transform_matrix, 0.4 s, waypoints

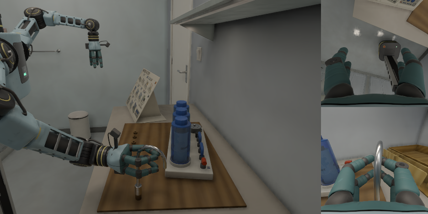R 451 -512 141, 80 -60 0, -60 -80 0, 0, tips 19 -7 129, 19 7 128, -19 10 130, -19 -3 126. L 447 319 325, 0 0 -100, 0 -100 0, 112, tips 19 66 131, 19 -66 131, -19 -66 131, -19 66 131. Base. Camera 246 -970 470, 42 85 -32, 90 -44 0
right matrix: 0.000 -0.603 0.798 0.451 -0.004 -0.798 -0.603 -0.512 1.000 -0.003 -0.002 0.141; gripper: 0.000; thumb: 0.019 -0.007 0.129; index: 0.019 0.007 0.128; middle: -0.019 0.010 0.130; ring: -0.019 -0.003 0.126
left matrix: 1.000 0.001 -0.001 0.447 0.001 -1.000 0.000 0.319 -0.001 0.000 -1.000 0.325; gripper: 0.112; thumb: 0.019 0.066 0.131; index: 0.019 -0.066 0.131; middle: -0.019 -0.066 0.131; ring: -0.019 0.066 0.131
base: 0.000 0.000 0.000

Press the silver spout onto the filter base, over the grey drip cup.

right matrix: 0.009 -0.603 0.798 0.451 0.000 -0.798 -0.603 -0.521 1.000 0.005 -0.008 0.086; gripper: 0.024; thumb: 0.019 -0.020 0.131; index: 0.019 0.020 0.131; middle: -0.019 0.019 0.132; ring: -0.019 -0.020 0.130
left matrix: 1.000 0.001 -0.002 0.448 0.001 -1.000 0.001 0.319 -0.002 -0.001 -1.000 0.325
